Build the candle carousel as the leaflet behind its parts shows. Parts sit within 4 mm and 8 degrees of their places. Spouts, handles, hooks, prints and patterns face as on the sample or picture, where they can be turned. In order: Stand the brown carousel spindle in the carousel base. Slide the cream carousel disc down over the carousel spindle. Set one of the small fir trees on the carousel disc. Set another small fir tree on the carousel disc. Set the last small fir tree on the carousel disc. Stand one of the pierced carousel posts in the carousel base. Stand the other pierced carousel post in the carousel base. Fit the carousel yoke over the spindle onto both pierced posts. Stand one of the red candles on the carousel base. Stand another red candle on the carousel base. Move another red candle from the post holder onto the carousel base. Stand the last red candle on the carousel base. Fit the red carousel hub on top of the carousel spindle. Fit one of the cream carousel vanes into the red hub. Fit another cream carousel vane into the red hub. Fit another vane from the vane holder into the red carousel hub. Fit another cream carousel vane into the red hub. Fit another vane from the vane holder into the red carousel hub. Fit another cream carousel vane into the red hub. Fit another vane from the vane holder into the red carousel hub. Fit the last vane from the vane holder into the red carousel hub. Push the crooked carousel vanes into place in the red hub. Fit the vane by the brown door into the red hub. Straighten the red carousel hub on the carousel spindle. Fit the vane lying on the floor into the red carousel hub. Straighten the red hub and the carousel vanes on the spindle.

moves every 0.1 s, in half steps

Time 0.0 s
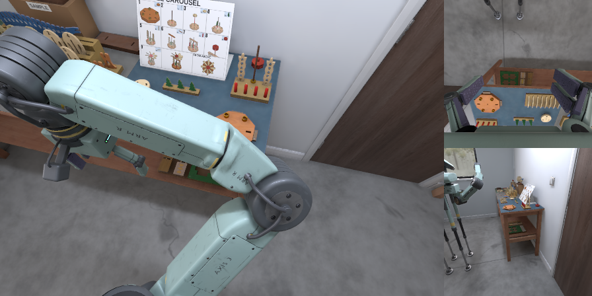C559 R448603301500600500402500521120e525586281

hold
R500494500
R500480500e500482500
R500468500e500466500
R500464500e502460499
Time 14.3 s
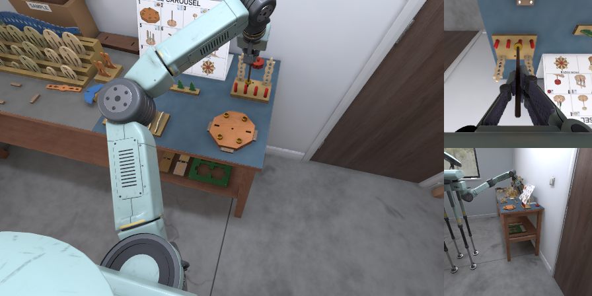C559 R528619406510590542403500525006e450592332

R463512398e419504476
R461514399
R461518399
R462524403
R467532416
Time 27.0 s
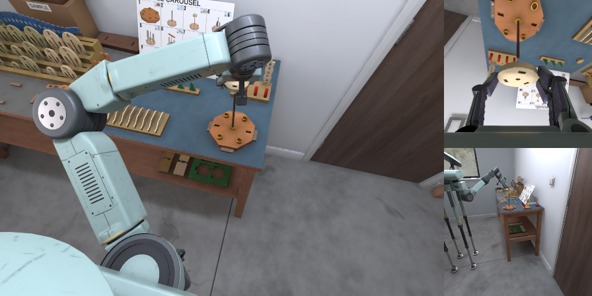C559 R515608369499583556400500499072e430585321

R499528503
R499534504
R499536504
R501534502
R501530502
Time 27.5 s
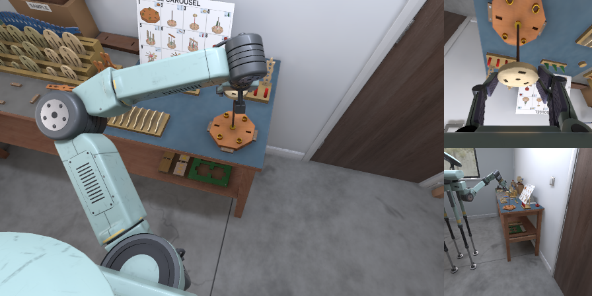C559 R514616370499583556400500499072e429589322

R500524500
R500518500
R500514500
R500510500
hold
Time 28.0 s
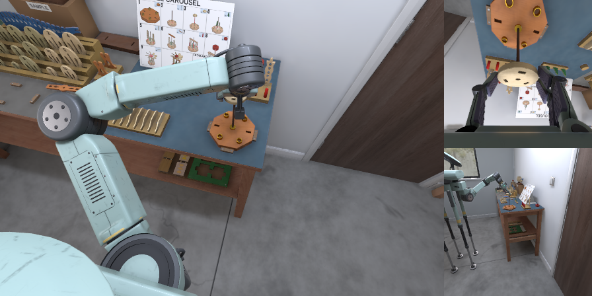C559 R515621370499583556400500499072e428591322

hold
R500498500
hold
hold
R499508498
R499520496
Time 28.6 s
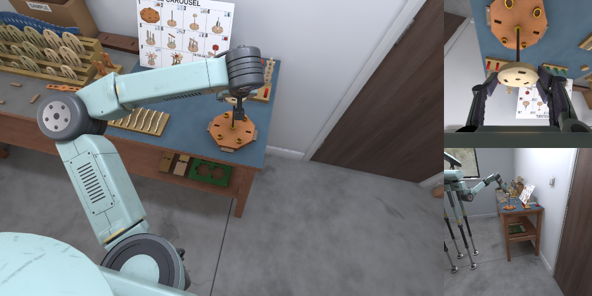C559 R514622369499583556400500499072e428591322

R501536496
R501548496
R501562496e490530509
R499574496e491538511
R499580498
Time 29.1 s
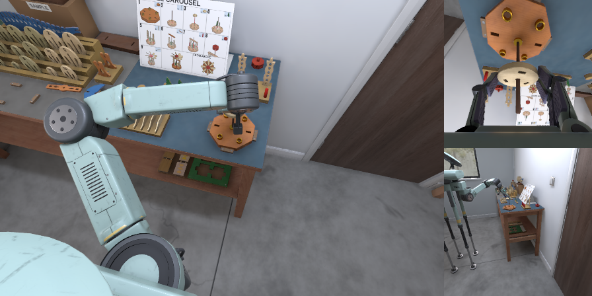C559 R514638368499583556400500499072e426597324

R500580500
R500576500
R500572500
R501562497
R501548497
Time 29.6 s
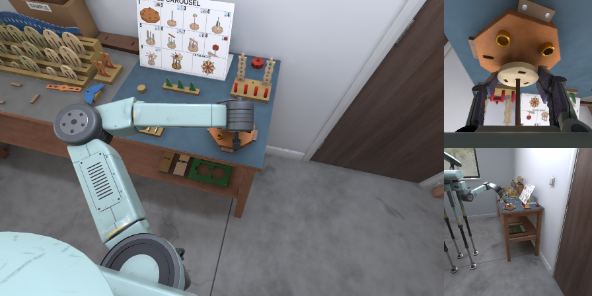C559 R515656368499583556400500499072e425605326

R500532500
R500518500
R500508500
hold
hold
R500502500500500500511
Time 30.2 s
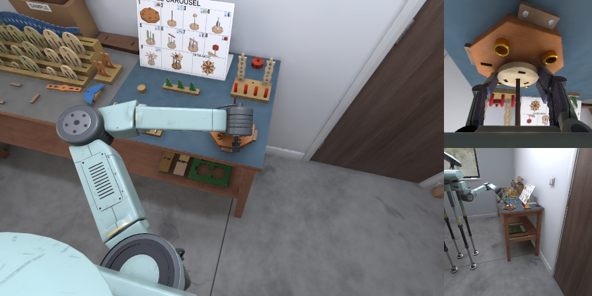C559 R514659368499583556400500499072e425607327

hold
hold
hold
R500500500
hold
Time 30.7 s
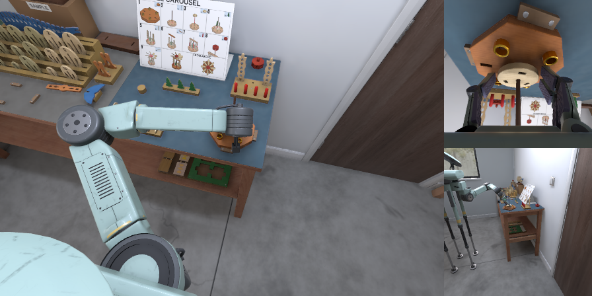C559 R514660368499583556400500499084e425607327

hold
hold
hold
R500488500
R500474500e499494498
R498454501e499486496
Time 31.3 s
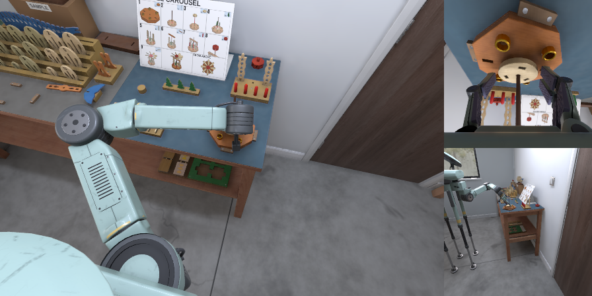C559 R515656368499583556400500499084e425606326

R497438505500498500460
R492422515500492500460
R486414523500484500460
R482410529500474500460
R483416531500468500460
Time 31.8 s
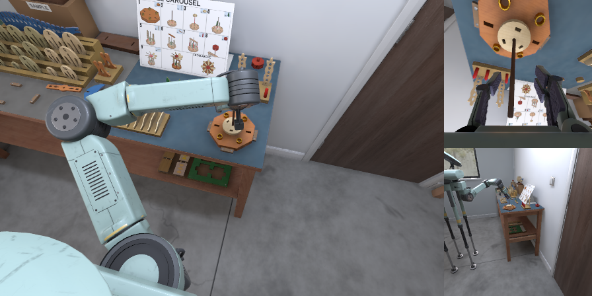C559 R511635374492583556401500485060e427596325

R478424535503464501460
R469434541503462501465e529466499
R455448550503462501500
R447470557501462502500
R439498559503462501500
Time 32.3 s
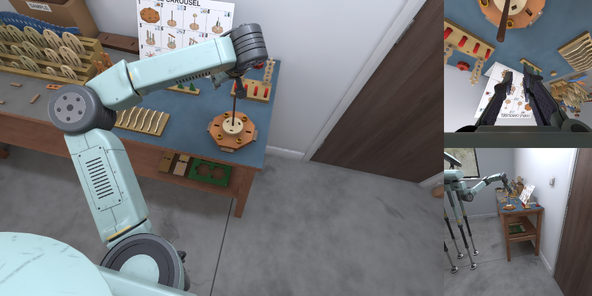C559 R501621386473582550412500453021e434588324

R439520559503462501500
R438532556503462501500
R439536553503464501500
R441540553503464501500
R441540553501464502500
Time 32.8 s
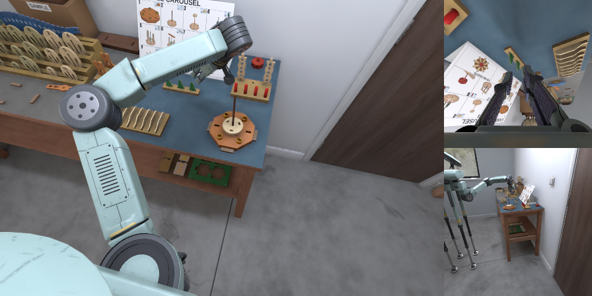C559 R485630401457581539433500426021e436591327

R441540553500464500500e517528520
R443538550502464499500e520532523
R443538550503464501500
R441540553501464502500
R441540553501464502500
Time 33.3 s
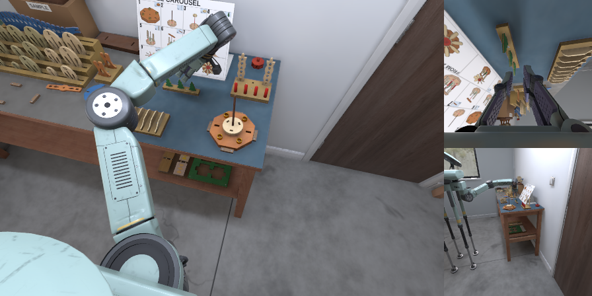C559 R469641414446581521462499408021e442599332

R441540553503466501500
R446540547503474501500
R450542539503484501500
R464534526
R479524513
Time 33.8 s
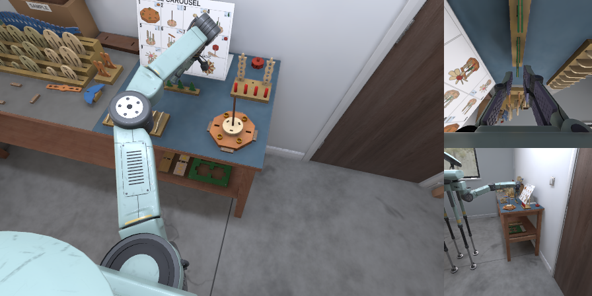C559 R457650424442581513478500402021e450606337

R491512505
R496506501500500500500
hold
R500500500
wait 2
R494506502
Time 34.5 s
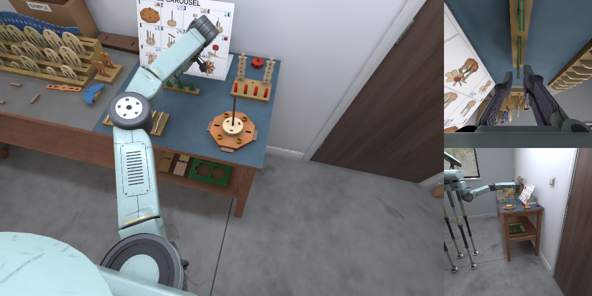C559 R456652424442581513478500402021e449607337

R488514502500502500500
R482524504500504500500
R480528504
R482526504
R486520502
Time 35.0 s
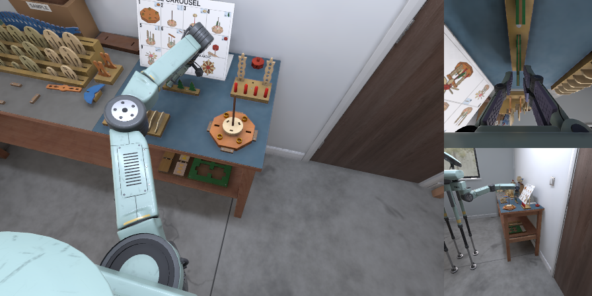C559 R451658425442581514476500403021e446610336

R492510502
R496504501
R500502500
R500502500500500500479
hold
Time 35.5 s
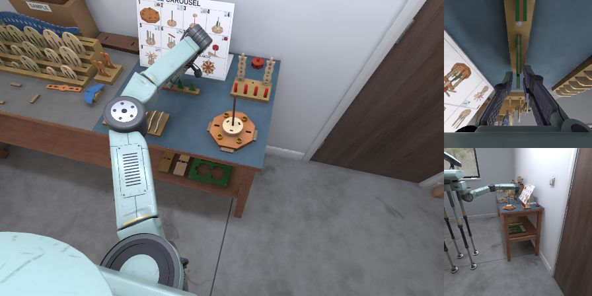C559 R451659426443581514476500403018e445610336

hold
hold
hold
hold
hold
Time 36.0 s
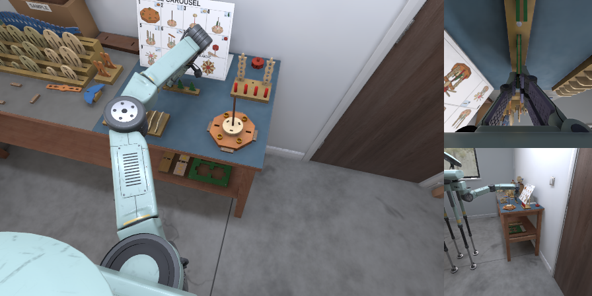C559 R451659426443581514476500403005e445610336

hold
hold
hold
R500486500
R503472497
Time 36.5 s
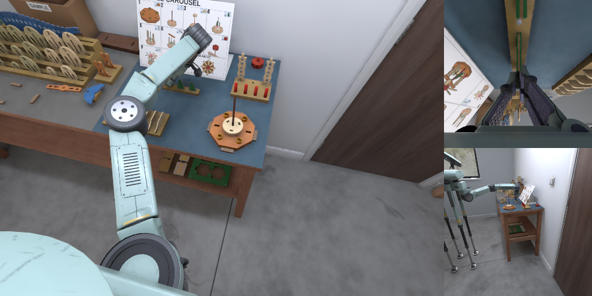C559 R451657425442581514476500403005e445610336

R519460481501504497500
R534456468502508499500
R541466464500520500500
R541480464500532500500e453482477
R534490468500536500500
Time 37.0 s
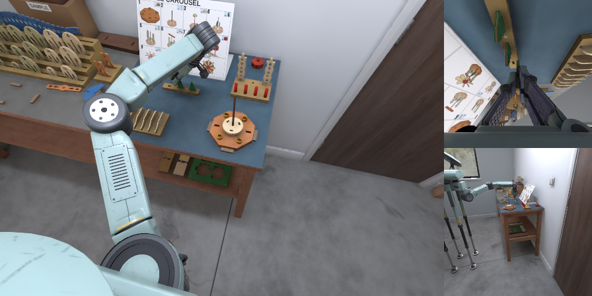C559 R460649417446580525460501409005e438603332

R531490471501538497500
R531490473501538497500
R531492473501538497500
R534492474499540498500
R533492473499540498500
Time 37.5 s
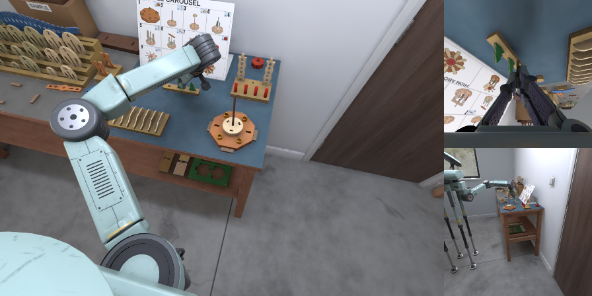C559 R468646410459581543430503428005e426600325

R531492473502538499500
R531494473502538499500
R531494473501538497500
R531494473501538496500
R533492473499538498500e465512478
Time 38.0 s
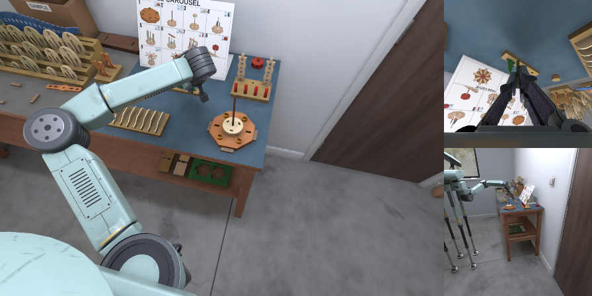C559 R477644403478580556410505457005e416599318

R533494473499540498500
R533494473501538497500
R533494473501538497500
R533494473499538498500
R533496473499540498500
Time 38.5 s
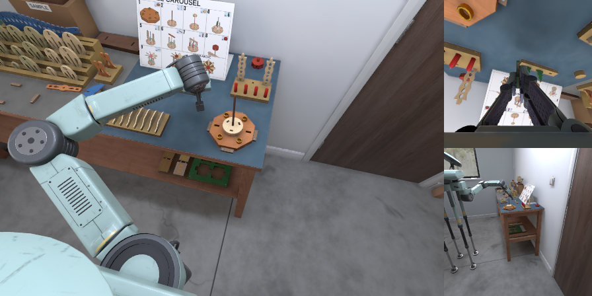C559 R485643395500580560401507491005e409602313

R533496471499540496500
R533496471499540496500
R533496471499538498500
R534498470501538497500
R533498471499540498500
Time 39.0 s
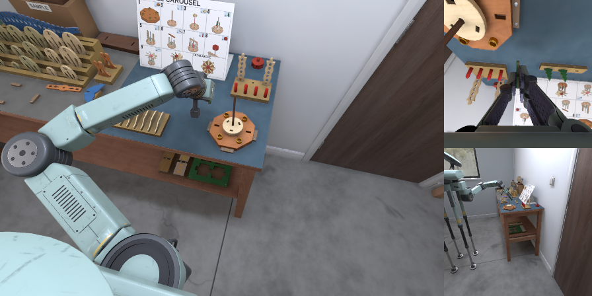C559 R494642388522580556404508526005e404607309

R533498471499540496500
R533498471499538496500
R533498471499538498500
R533496471499538498500
R536498467499538498500
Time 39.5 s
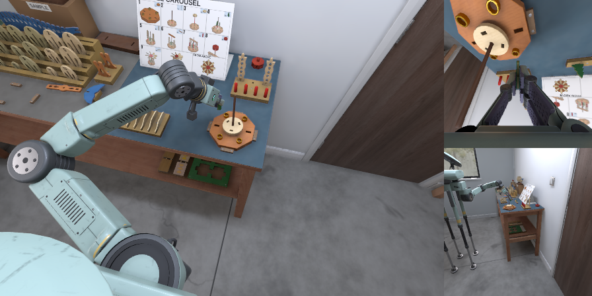C559 R503641380542580544419511558005e402614308

R536512467497532499500
R536524467497524499500
R522530478499514498500
R510526491
R501518497
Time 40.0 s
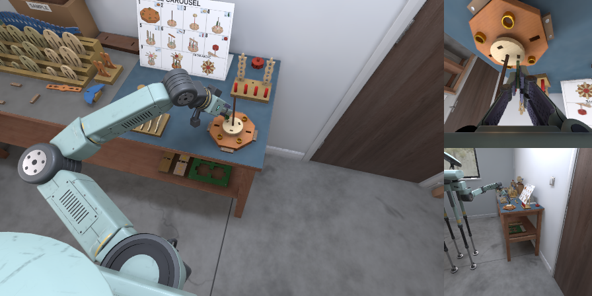C559 R509647374549579537429512569005e402620310

R500510500
hold
hold
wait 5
R500506500
R500510500498500501500
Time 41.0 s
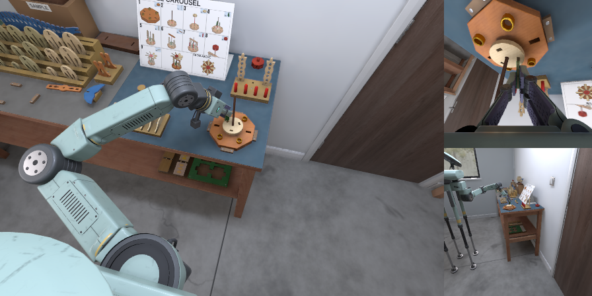C559 R509648374549579537429512569005e402621310

R500512500
R500512500
R499512503499502498500
R497512503497502497500
R499512503
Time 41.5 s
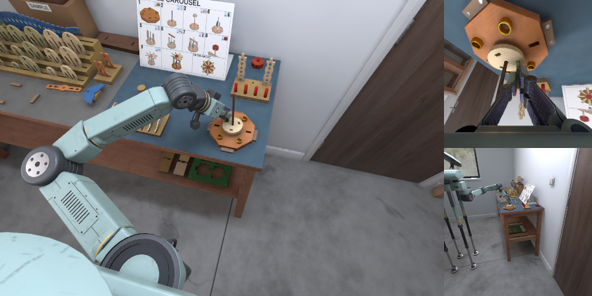C559 R508651374550579535430514570005e401623310

R500514500
R500514500498500501500
hold
hold
hold
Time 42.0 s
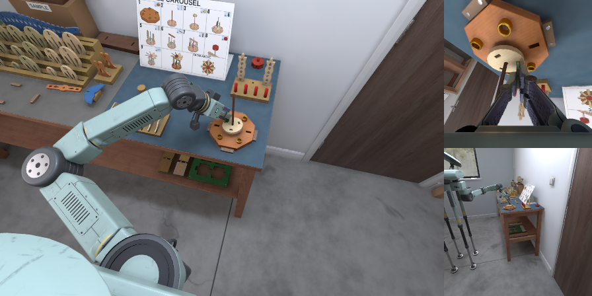C559 R508651374551579535430515570005e401624309

R499516503496500499500
R499522503492500496500
R499524503492500496500
R500526500
R500524500496500501500
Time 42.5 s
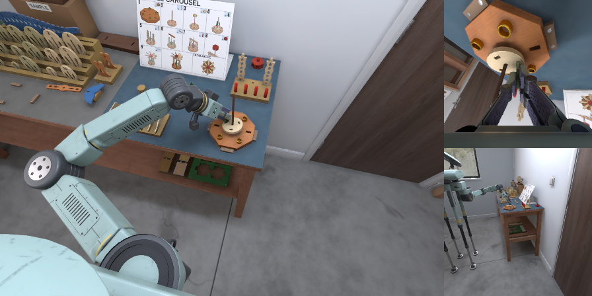C559 R508653375554578532431520569005e401627309

hold
hold
R502506499506500511500
R505498496512500517500
R507494496517500522500
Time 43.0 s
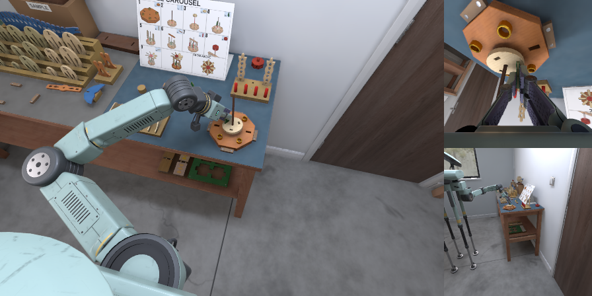C559 R509652374548580536429511570005e401624309

R506494494517500520500
R505496496513500513500
R503498497506500504510
R500500500501500502507
R500500500500500500500
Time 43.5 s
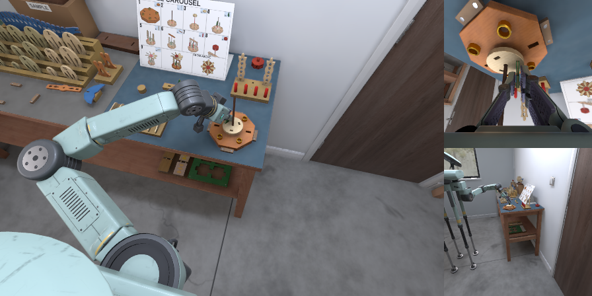C559 R510652373542581542429500570013e403618311

R500500500
hold
hold
hold
hold
